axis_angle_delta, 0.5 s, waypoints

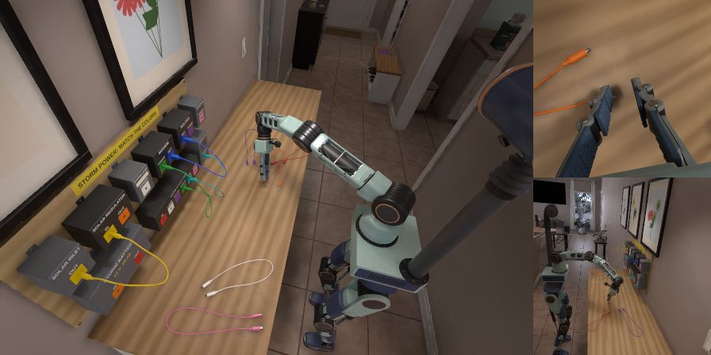R 512 -282 61, -19 46 -87, 22 88 42, 30. Base. Camera 335 625 992, 13 -69 -71, -97 -25 7

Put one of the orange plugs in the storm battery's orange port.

position: -0.6 -0.6 0.2; rotation: 0.31 0.35 -0.88 40.3
base: 0.0 0.0 0.0
